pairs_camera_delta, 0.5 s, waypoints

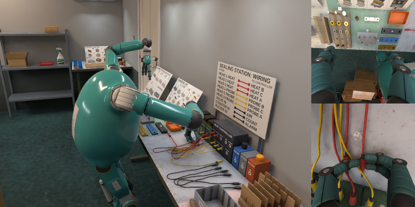R 233 248 1470, 7 98 19, -50 -13 86, 7, tips 0 -14 128, 12 11 130, -12 10 130. L -64 -205 1725, -1 94 34, 31 33 -89, 126, tips 0 75 145, 12 -74 147, -12 -74 147. Base. Camera 733, 1 -94 -34

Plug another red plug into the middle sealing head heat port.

R: position x=-6 y=-12 z=+8 rotation rx=+0.1 ry=+0.0 rz=-0.1 grip=-7 thumb thumb_x=+0 thumb_y=+18 thumb_z=-11 index index_x=+0 index_y=-14 index_z=-8 middle middle_x=+0 middle_y=-14 middle_z=-8 | L: position x=+0 y=+0 z=+0 rotation rx=+0.1 ry=-0.1 rz=+0.0 | base forward=+0 left=+0 turn_left=+0.0
